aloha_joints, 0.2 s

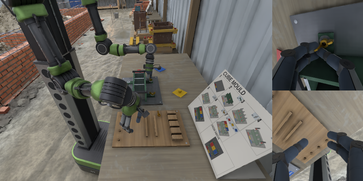R joints 24 7 105 42 -105 105, 493 -323 1013, 0 0 -100, -42 -91 0, 39, tips 0 -29 145, 12 28 147, -12 28 146. L joints 3 0 95 23 -99 93, 446 238 898, -8 29 -95, 2 -96 -29, 0, tips 0 5 144, 12 -7 146, -12 -3 145. Torso joints 772. Base. Camera 637 -702 1500, -25 76 -60, 96 27 -6
[0.052, -0.001, 1.662, 0.403, -1.722, 1.624, 0.00, 0.000, 0.005, 0.144, 0.012, -0.007, 0.146, -0.012, -0.003, 0.145, 0.411, 0.121, 1.826, 0.732, -1.838, 1.832, 0.31, 0.000, -0.029, 0.145, 0.012, 0.028, 0.147, -0.012, 0.028, 0.146, 0.772, 0.000, 0.000, 0.000]

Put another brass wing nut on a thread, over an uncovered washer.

[0.134, 0.006, 1.651, 0.524, -1.765, 1.584, 0.00, 0.000, 0.008, 0.144, 0.012, -0.009, 0.146, -0.012, -0.006, 0.145, 0.411, 0.121, 1.827, 0.732, -1.838, 1.833, 0.31, 0.000, -0.028, 0.145, 0.012, 0.029, 0.147, -0.012, 0.028, 0.146, 0.772, 0.000, 0.000, 0.000]
